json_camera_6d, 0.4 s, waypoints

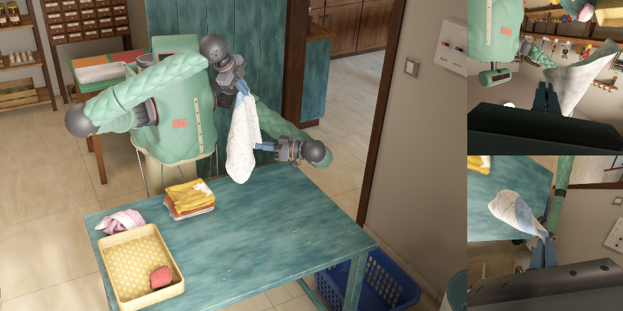R 40 -224 1597, 50 53 68, 45 -83 32, 3. L 96 -39 1767, -96 -11 26, -28 52 -81, 3. Base. Camera 1282, -1 -84 -54
{"right": {"position": [0.040, -0.224, 1.597], "rotation": [-0.742, -0.143, 0.655, 0.448, -0.833, 0.325], "gripper": 0.003}, "left": {"position": [0.096, -0.039, 1.767], "rotation": [0.043, 0.848, 0.528, -0.278, 0.518, -0.809], "gripper": 0.003}, "base": [0.000, 0.000, 0.000]}

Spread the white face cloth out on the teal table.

{"right": {"position": [0.041, -0.223, 1.600], "rotation": [-0.742, -0.140, 0.655, 0.449, -0.829, 0.332], "gripper": 0.002}, "left": {"position": [0.100, -0.038, 1.767], "rotation": [0.057, 0.854, 0.518, -0.279, 0.512, -0.813], "gripper": 0.000}, "base": [0.000, 0.000, 0.000]}
